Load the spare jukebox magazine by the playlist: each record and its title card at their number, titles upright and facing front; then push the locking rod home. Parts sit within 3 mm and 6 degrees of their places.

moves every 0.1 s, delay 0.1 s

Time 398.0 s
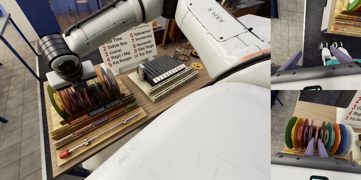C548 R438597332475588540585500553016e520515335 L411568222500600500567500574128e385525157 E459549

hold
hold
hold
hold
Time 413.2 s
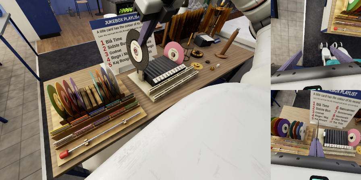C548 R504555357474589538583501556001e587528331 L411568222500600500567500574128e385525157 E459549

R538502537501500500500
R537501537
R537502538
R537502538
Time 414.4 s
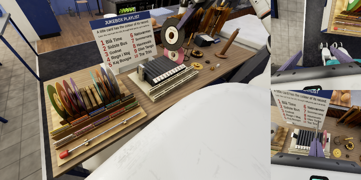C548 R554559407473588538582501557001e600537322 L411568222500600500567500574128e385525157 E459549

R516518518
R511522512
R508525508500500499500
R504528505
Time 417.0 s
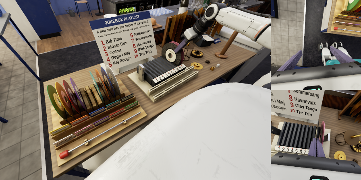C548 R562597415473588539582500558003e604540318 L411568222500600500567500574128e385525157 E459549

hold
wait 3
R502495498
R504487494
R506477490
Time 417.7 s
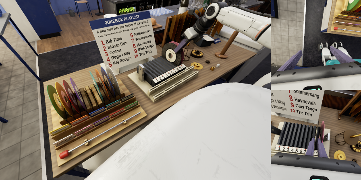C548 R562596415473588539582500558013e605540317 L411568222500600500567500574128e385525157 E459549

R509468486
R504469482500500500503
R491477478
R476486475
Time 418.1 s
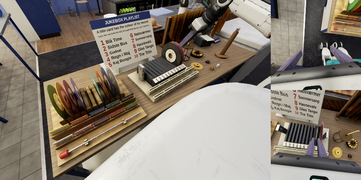C548 R564583407473588539582500558014e608540313 L411568222500600500567500574128e385525157 E459549

R464494473499501500500
R458500471
R456501470
R455500470e498502505
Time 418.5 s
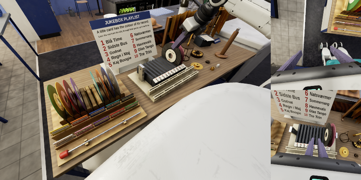C548 R548580395474588539582499557016e610540310 L411568222500600500567500574128e385525157 E459549

R455501470499500501500e495501509
R455501470e492499512
R455500470499501500500e489498516
R456500470
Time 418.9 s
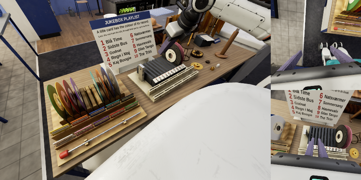C548 R528580381474588539583500556016e607540314 L411568222500600500567500574128e385525157 E459549

R456500470
R456500470500500501500
R455501470
R455501471499501500500e467493526
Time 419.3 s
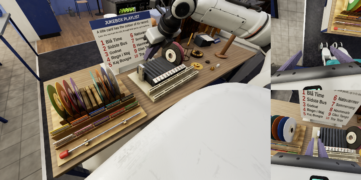C548 R511580369474588540583500555016e599539323 L411568222500600500567500574128e385525157 E459549

R456500471e463491527
R456499470e458495526
R456500470e452496524
R456501470500501501500e449492520
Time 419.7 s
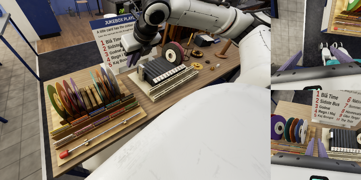C548 R489581354475588540584500554016e582536335 L411568222500600500567500574128e385525157 E459549

R456501470
R461503476
R470509486
R481514496
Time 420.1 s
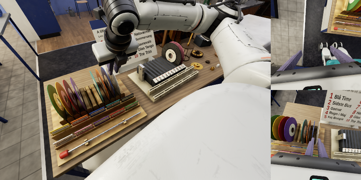C548 R471581343475588540585500553016e559533343 L411568222500600500567500574128e385525157 E459549

R489515503
R495511504
R498505502500500500500
hold
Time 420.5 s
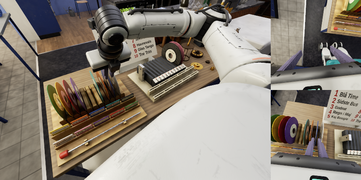C548 R466587343475588540585500553016e553536344 L411568222500600500567500574128e385525157 E459549

R500500500
hold
R499503501
R498509504
R497514506
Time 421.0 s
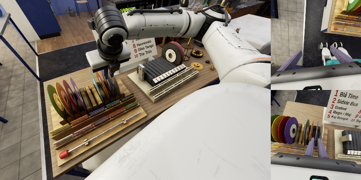C548 R466588344475588540585500553016e553536344 L411568222500600500567500574128e385525157 E459549

R496516507
R495515507
R496514506
R498510504
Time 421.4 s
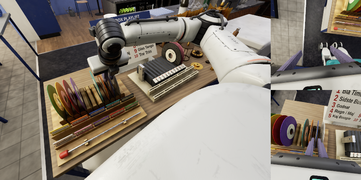C548 R465593346475588540585500553016e552539344 L411568222500600500567500574128e385525157 E459549

R499505502
R500501501
hold
R500500500500500500484
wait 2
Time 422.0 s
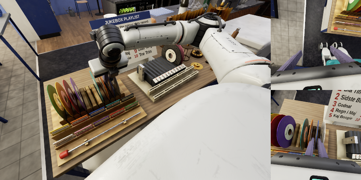C548 R464597348475588540585500553016e552540344 L411568222500600500567500574128e385525157 E459549

hold
hold
hold
R500495500
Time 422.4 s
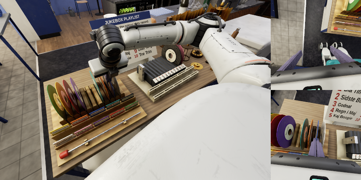C548 R464597348475588540585500553001e552540344 L411568222500600500567500574128e385525157 E459549

R500486500e501491500
R502476497e502487500
R505468493e501484499
R509463486
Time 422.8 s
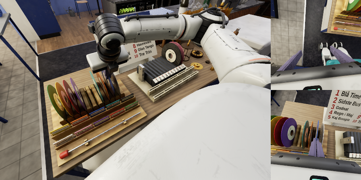C548 R464589347475588540585500553001e552537344 L411568222500600500567500574128e385525157 E459549

R513460478
R516459474
R518459472
R518461473
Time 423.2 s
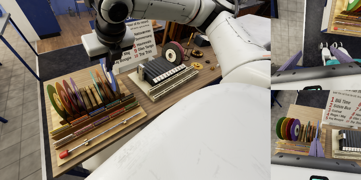C548 R471571337475588540585500553001e553529343 L411568222500600500567500574128e385525157 E459549

R518463476e506472494
R521469485e515473492
R525477497e524487493
R528486512
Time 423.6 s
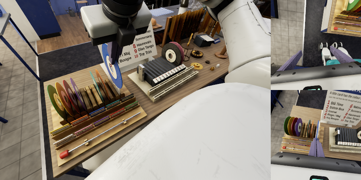C548 R480556329475588540585500553001e557519340 L411568222500600500567500574128e385525157 E459549

R531494527499499500500
R534500535
R535502538
R535502538
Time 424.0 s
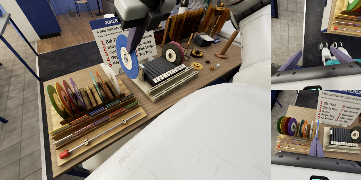C548 R494554341474588539584501554001e574524337 L411568222500600500567500574128e385525157 E459549

R535502539501499499500
R535502539
R535502539
R535502538501500500500
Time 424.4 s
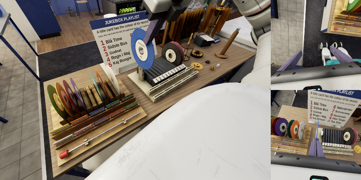C548 R509555358474588539583501555001e591532329 L411568222500600500567500574128e385525157 E459549

R534502538
R535502539501499500500
R535503539
R535502539
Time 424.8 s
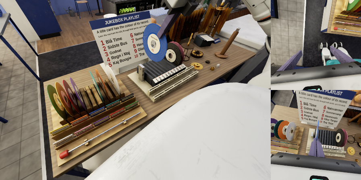C548 R525556376473588538583501556001e600537322 L411568222500600500567500574128e385525157 E459549

R535502539
R535502539501500499500
R534502539
R532504537501499500500
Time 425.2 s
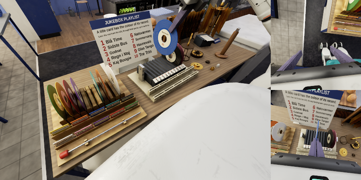C548 R541557393473588538582501557001e602538320 L411568222500600500567500574128e385525157 E459549

R529508534
R524513528
R518517521
R512520514
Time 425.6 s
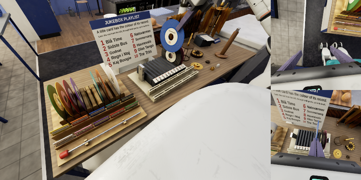C548 R553562407472588538582501558001e601538321 L411568222500600500567500574128e385525157 E459549

R508523510
R505526506
R502529503500500500500
R501529501
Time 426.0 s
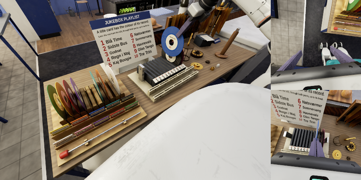C548 R556571411472588538582500558001e602539320 L411568222500600500567500574128e385525157 E459549

R500524501
R500515500
R500506499
hold
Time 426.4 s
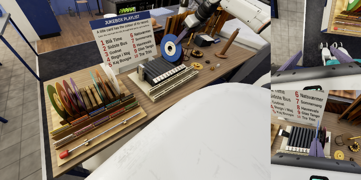C548 R557582411473588538582500558001e604539318 L411568222500600500567500574128e385525157 E459549

hold
R500505500
R500512500
R500518500
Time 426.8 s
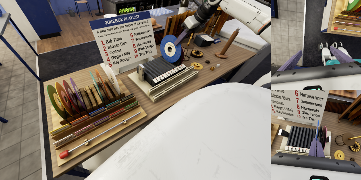C548 R557583411473588538582500558001e604539318 L411568222500600500567500574128e385525157 E459549

R500521500
R500522500
R500520500
R500515500
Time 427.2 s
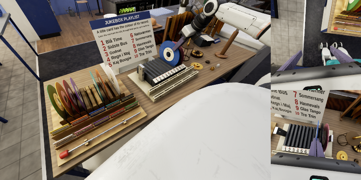C548 R556593411473588538582500558001e605539317 L411568222500600500567500574128e385525157 E459549

R501509499
R500504500
R500501500
hold
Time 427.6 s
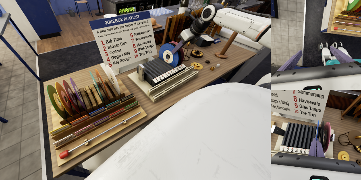C548 R556597411472588538582500558001e605540316 L411568222500600500567500574128e385525157 E459549

hold
R500500500500500499512
hold
hold
hold
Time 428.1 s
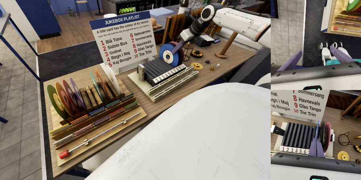C548 R557597411473588538582500558001e605540317 L411568222500600500567500574128e385525157 E459549

hold
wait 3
R501498499
R503491496
R505483493
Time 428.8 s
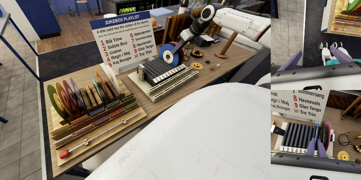C548 R557597411473588538582500558013e605539316 L411568222500600500567500574128e385525157 E459549

R508473488
R508467484500500500503
R498472481
R484481478
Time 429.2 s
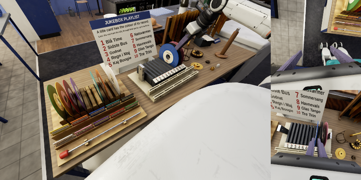C548 R560586406473588539582500558013e608539312 L411568222500600500567500574128e385525157 E459549

R470490475
R460497472
R456500471
R455501471499500501500
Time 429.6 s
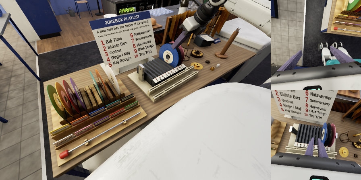C548 R548580395474588539582499557016e610538310 L411568222500600500567500574128e385525157 E459549

R455501471
R455501471
R456501471500501500500
R456500471
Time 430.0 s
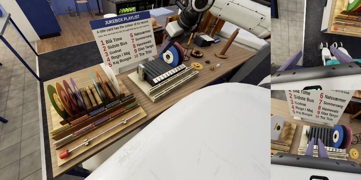C548 R528580382474588539582500557016e607538315 L411568222500600500567500574128e385525157 E459549

R456500471
R456500471
R456500471499500501500e469499526 Le500501500
R455500471
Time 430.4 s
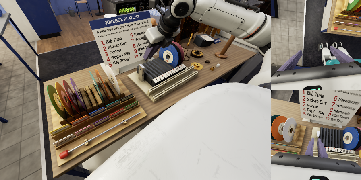C548 R508580369474588540583499556016e597540325 L411568222500600500567500574128e385525157 E459549

R455499471500500500500
R456501470
R456501471
R456500471499501501500
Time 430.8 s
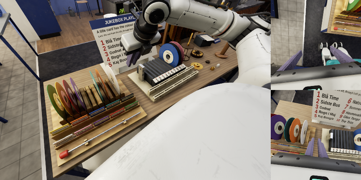C548 R489580355474588539583499556016e578539337 L411568222500600500567500574128e385525157 E459549

R456500471e445494514
R456500471500500500500e444493510
R456500471e442495505
R456501471500500500500e444496501
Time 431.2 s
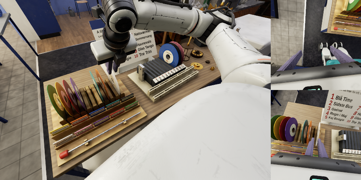C548 R469580342475588539584500555016e554537344 L411568222500600500567500574128e385525157 E459549

R456500471500501501500e444496496
R455499471e446497492
R456500471e447497487
R456500471e451495484
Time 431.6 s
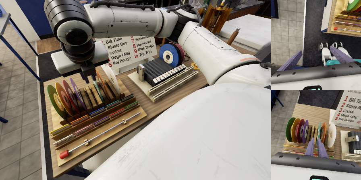C548 R452581331475588540584500554016e528535342 L411568222500600500567500574128e385525157 E459549

R456500472500500501500
R458501473
R466506482
R476512492
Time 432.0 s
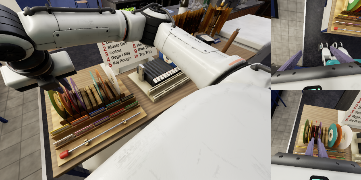C548 R430581316475588540585500553016e506534333 L411568222500600500567500574128e385525157 E459549

R486515500
R492514504
R496508504
R499503501500500500500
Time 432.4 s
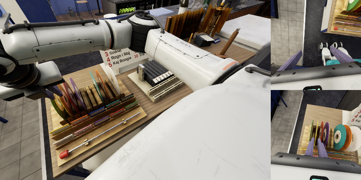C548 R423586315475588540585500553016e501537330 L411568222500600500567500574128e385525157 E459549

hold
hold
R499506503
R497512506
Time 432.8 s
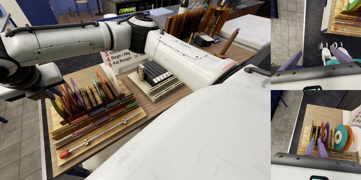C548 R422587315475588540585500553016e501537330 L411568222500600500567500574128e385525157 E459549

R496515508
R495516508
R496515507
R497513506e501502501
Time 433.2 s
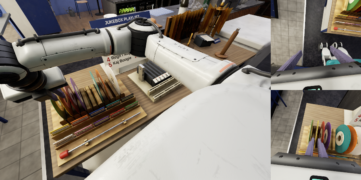C548 R420594318475588540585500553016e501540330 L411568222500600500567500574128e385525157 E459549

R498507503e502501501
Re500501500
hold
R500500500500501500484
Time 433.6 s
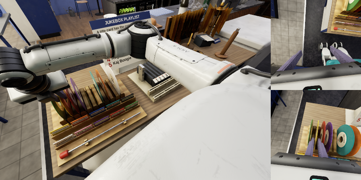C548 R419597320475588540585500553016e501542330 L411568222500600500567500574128e385525157 E459549

hold
R500500500
hold
hold
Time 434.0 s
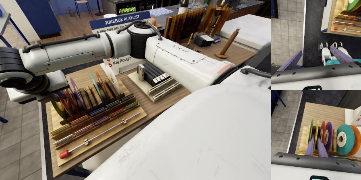C548 R419597320475588540585500552009e501541330 L411568222500600500567500574128e385525157 E459549

hold
R500499500
R500491500
R501481499
R503471495
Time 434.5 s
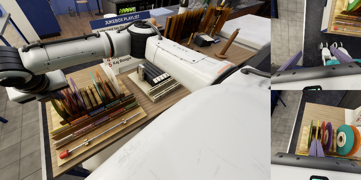C548 R419595320475588540585500553001e501541330 L411568222500600500567500574128e385525157 E459549

R506464490
R511460481e499475497
R516460475500500500500e502463496
R517459472e505452493
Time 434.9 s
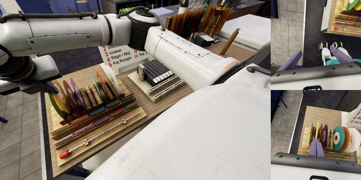C548 R422580315475588540585500553001e501533329 L411568222500600500567500574128e385525157 E459549

R518460472e506452490
R519462474e510452488
R521465479e513458489
R526472489e520470496
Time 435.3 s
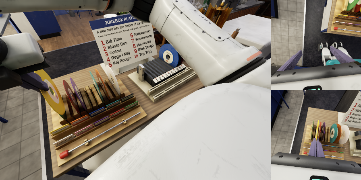C548 R430563303475588540585500553001e504512325 L411568222500600500567500574128e385525157 E459549

R531481500e529477504
R537490514e538488514
R541497524500499500500e544500521
R543501528e547508522
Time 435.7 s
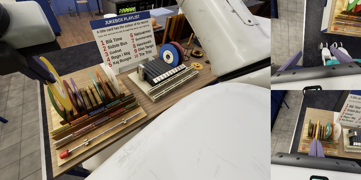C548 R442554302475588540585500553001e516501327 L411568222500600500567500574128e385525157 E459549

R544502529e549512520
R544503529499500499500e551514516
R544503529
R544502530500500499500
